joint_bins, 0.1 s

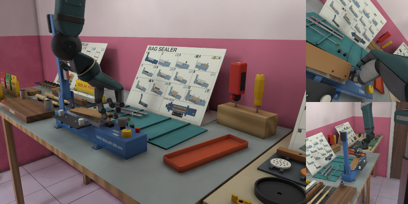R joints 63 77 113 -47 0, 271 -373 894, 0 0 -100, 46 -89 0, 8, tips 15 30 125, 16 64 126, 6 43 73. Torso joints 936. Base. Camera -499 -459 1138, 96 -5 -26, -6 -100 -1

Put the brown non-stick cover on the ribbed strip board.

128 126 130 128 128 23 128 128 128 128 128 128 128 128 128 128 128 128 128
